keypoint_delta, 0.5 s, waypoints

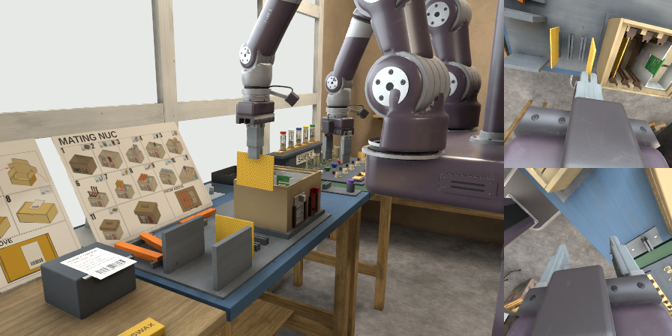R 257 223 1167, 0 100 0, -47 0 88, 70. L 6 163 910, -2 100 1, 53 0 85, 2. Base. Camera 379, 0 21 98, 100 1 0

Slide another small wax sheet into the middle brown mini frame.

R500500500 L552479587490500504494500511 B500500500
